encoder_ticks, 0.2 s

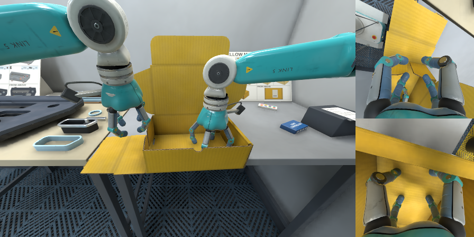R joints 69 30 -76 85 -105 80 95, 461 -95 835, 0 0 -100, -89 45 0, 76, tips 0 -45 124, 46 0 123, 0 45 123, -44 0 123. L joints 63 36 -61 108 -120 99 146, 441 123 917, 21 5 -98, 35 93 12, 39, tips 0 27 121, 26 0 121, 0 -26 121, -34 0 122. Torso joints 468. Base. Head 0 29. Camera 165 0 1089, 88 0 -48, 0 -100 0
2836,2386,1179,3011,849,2959,3133,76,0,-45,124,46,0,123,0,45,123,-44,0,123,2762,2453,1357,3277,678,3170,3710,39,0,27,121,26,0,121,0,-26,121,-34,0,122,468,0,0,2048,2049,2374

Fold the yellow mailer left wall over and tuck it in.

2822,2384,1172,3001,837,2939,3125,74,0,-45,123,41,0,125,0,42,124,-49,0,124,2714,2582,1377,3407,708,3134,3595,50,0,32,124,32,0,123,0,-31,123,-33,0,123,468,0,0,2048,2047,2374
